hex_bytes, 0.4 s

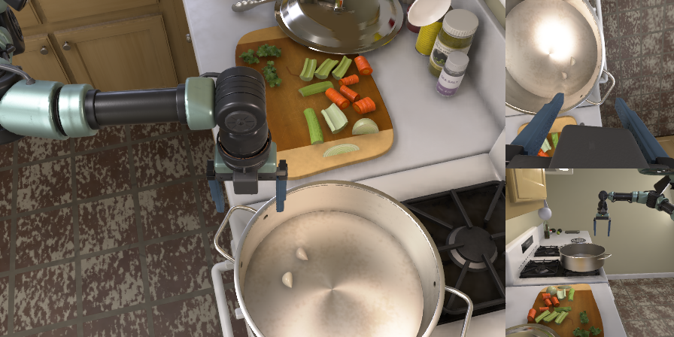R -33 701 387, 0 100 0, -100 0 1, 80. Camera 971, -3 84 54, 100 4 0

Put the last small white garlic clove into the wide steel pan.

done
